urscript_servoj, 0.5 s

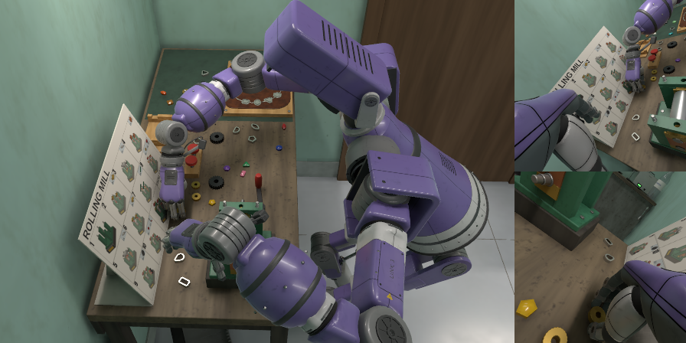R joints 114 27 -94 76 112 -53 -52, 561 -5 16, 0 0 -100, 0 100 0, 18, tips 15 30 124, 24 64 126, 6 63 125, -10 40 59. L joints 134 84 -72 113 108 -79 -7, 448 310 273, 0 0 -100, -77 64 0, 96, tips 15 12 123, 21 -106 124, 4 -106 125, -13 -107 122. Torso joints 314. Base. Camera 314 819 1095, 2 -67 -74, -100 -3 -1
servoj([1.9848, 0.4673, -1.6409, 1.3231, 1.9588, -0.9296, -0.9126]) # right
rq_move(206) # right
set_thumb([0.015, 0.030, 0.124]) # right
set_index([0.024, 0.064, 0.126]) # right
set_middle([0.006, 0.063, 0.125]) # right
set_ring([-0.010, 0.040, 0.059]) # right
servoj([2.3357, 1.4645, -1.2546, 1.9669, 1.8771, -1.3718, -0.1254]) # left
rq_move(0) # left
set_thumb([0.015, 0.012, 0.123]) # left
set_index([0.021, -0.106, 0.124]) # left
set_middle([0.004, -0.106, 0.125]) # left
set_ring([-0.013, -0.107, 0.122]) # left
set_torso([0.314])
set_base([0.000, 0.000, 0.0000])

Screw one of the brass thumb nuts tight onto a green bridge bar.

servoj([2.1116, 0.4782, -1.6084, 1.4216, 2.0067, -1.0346, -0.8508]) # right
rq_move(245) # right
set_thumb([0.017, 0.044, 0.120]) # right
set_index([0.023, 0.054, 0.123]) # right
set_middle([0.006, 0.057, 0.123]) # right
set_ring([-0.010, 0.041, 0.057]) # right
